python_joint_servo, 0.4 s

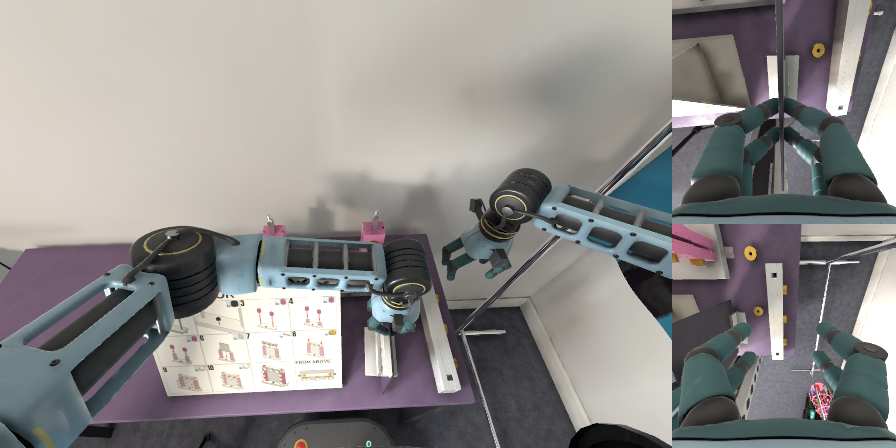R joints 67 69 -85 111 -104 78 -47, 424 -301 1000, 0 0 -100, 1 -100 0, 67, tips 19 -42 131, 19 42 131, -19 42 131, -19 -41 131. L joints 64 -4 -97 85 -115 81 -3, 330 -123 955, 0 -4 -100, -9 -100 4, 0, tips 18 4 130, 19 -9 131, -19 -9 131, -19 5 131. Torso joints 853. Base. Head -2 52. Camera 129 -6 1546, 61 -2 -79, -4 -100 0
right.servo_j([1.164, 1.198, -1.477, 1.929, -1.810, 1.356, -0.827])
right.gripper.move(0.067)
right.move_thumb(0.019, -0.042, 0.131)
right.move_index(0.019, 0.042, 0.131)
right.move_middle(-0.019, 0.042, 0.131)
right.move_ring(-0.019, -0.041, 0.131)
left.servo_j([1.125, -0.068, -1.685, 1.490, -2.009, 1.421, -0.054])
left.gripper.move(0.000)
left.move_thumb(0.018, 0.004, 0.130)
left.move_index(0.019, -0.009, 0.131)
left.move_middle(-0.019, -0.009, 0.131)
left.move_ring(-0.019, 0.005, 0.131)
torso.move(0.853)
base.move(0.000, 0.000, 0.000)
head.move(-0.041, 0.906)

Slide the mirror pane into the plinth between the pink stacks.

right.servo_j([1.164, 1.198, -1.477, 1.930, -1.811, 1.356, -0.826])
left.servo_j([1.171, -0.057, -1.606, 1.563, -1.970, 1.517, -0.032])
left.move_thumb(0.019, -0.024, 0.110)
left.move_index(0.019, 0.032, 0.098)
left.move_middle(-0.019, 0.029, 0.100)
left.move_ring(-0.019, -0.035, 0.096)
